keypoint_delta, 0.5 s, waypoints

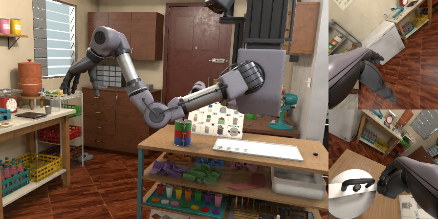R 142 389 1974, 0 100 -1, -83 1 56, 18, tips 14 31 124, 22 64 125, 5 64 125, -12 41 56, -27 39 52. L -293 143 1090, 0 100 0, 93 0 -38, 96, tips 15 12 123, 26 -105 124, 5 -106 125, -16 -106 122, -40 -102 103. Base. Camera 1357, 1 18 98, 100 -4 0

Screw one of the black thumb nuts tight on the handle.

R500499499477501503519500501t504520493i499487496m500490496r500502499l500501499 L500500500 B500500500
